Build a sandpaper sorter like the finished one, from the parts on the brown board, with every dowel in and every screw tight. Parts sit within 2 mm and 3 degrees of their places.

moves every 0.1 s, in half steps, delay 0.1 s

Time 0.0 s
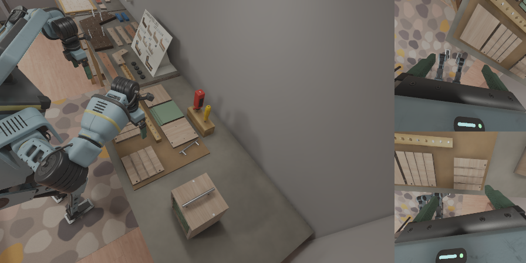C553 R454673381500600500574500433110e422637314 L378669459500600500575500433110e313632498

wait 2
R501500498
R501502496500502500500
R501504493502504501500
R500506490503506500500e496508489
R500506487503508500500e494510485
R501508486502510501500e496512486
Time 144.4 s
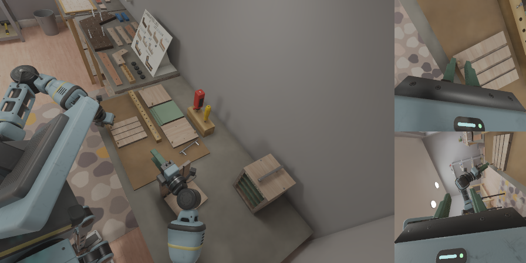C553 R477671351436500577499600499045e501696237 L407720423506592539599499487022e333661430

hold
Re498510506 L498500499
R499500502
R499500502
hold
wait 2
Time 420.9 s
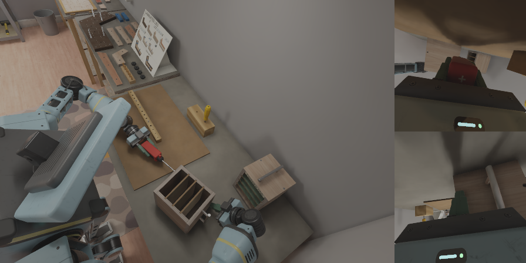C553 R540721319447571547434500425000e511673244 L470721381571531437566500575042e363686449

R495500503 L506498492
R493500505 L505498494
R493500505 L505498494
R493500505500498503500
hold
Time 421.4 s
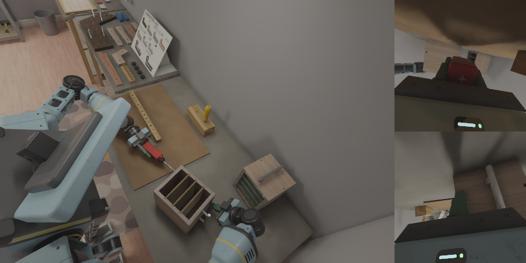C553 R540721319447571547433499426000e511673244 L471721380572532438566500575042e365685449

hold
hold
hold
hold
hold
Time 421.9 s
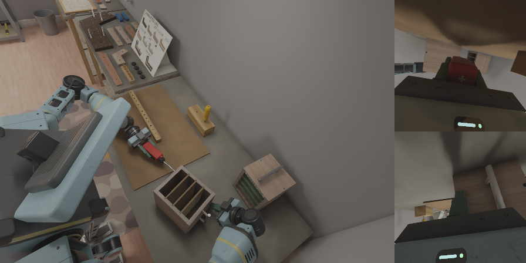C553 R540721319446570546434499425000e511673245 L471722380572532438565501576042e365685449

hold
hold
hold
L508496493
L509496492
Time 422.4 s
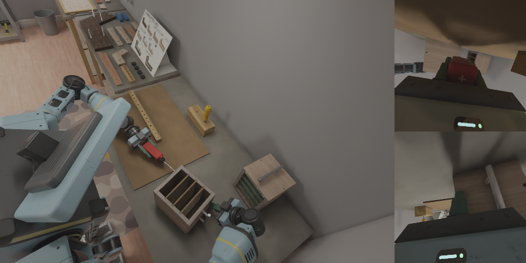C553 R540721319446571546434499425000e511673245 L471722380572532438565501576042e365685449

hold
hold
hold
hold
hold
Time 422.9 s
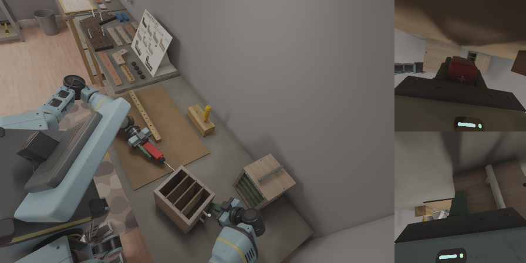C553 R540721319446571546434499425000e511673245 L471721380571532438566501575042e366685449

hold
R491500508 L509496489
R488500511 L512496489
R486500514 L514496486
R483500515 L515496484
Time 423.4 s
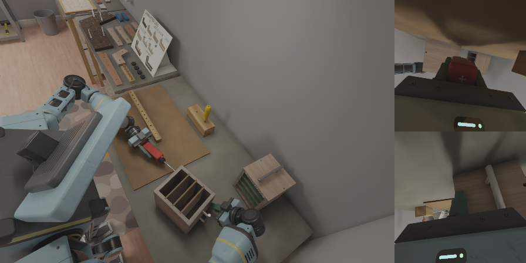C553 R540721319447571546433499425000e511673244 L472721379571532438566501576042e366685449

L515496484
L515496484
R483500517 L515496484
hold
hold
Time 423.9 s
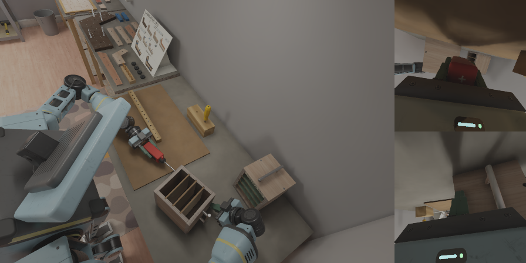C553 R540721319447571546433499426000e511672244 L472721379571532438565501576042e367684449

hold
L514496486
L514496486
hold
R482500516503498503500 L513496484
